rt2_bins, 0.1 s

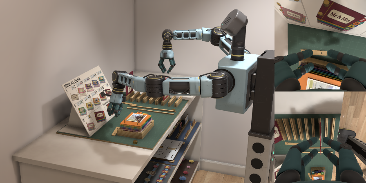R 562 -274 1043, 0 0 -100, -99 -15 0, 12, tips 19 -14 131, 19 14 131, -19 15 131, -19 -15 131. L 629 233 895, 8 18 -98, 32 -94 -14, 30, tips 19 23 109, 19 -23 109, -19 -23 109, -19 23 109. Base. Camera -418 1805 1669, 47 -82 -32, -87 -50 0

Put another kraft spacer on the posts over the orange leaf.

0 128 128 128 128 128 128 227 128 128 128 128 128 128 128 128 128 128 128 128 128 128 128 128 128 128 187 128 128 128 128 128 128 128 128 128 128 128 128 128 128 128
